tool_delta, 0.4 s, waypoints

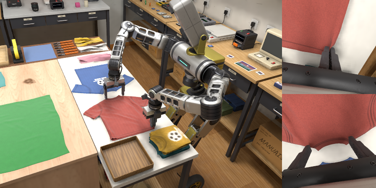R -114 877 1196, 0 100 0, -90 0 -44, 98. L 111 888 963, 0 100 1, 90 0 43, 3. Base. Camera 1767, 3 58 81, 100 -5 0

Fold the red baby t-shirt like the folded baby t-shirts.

R501495479500500487495 L500500500500500500503 B500500500
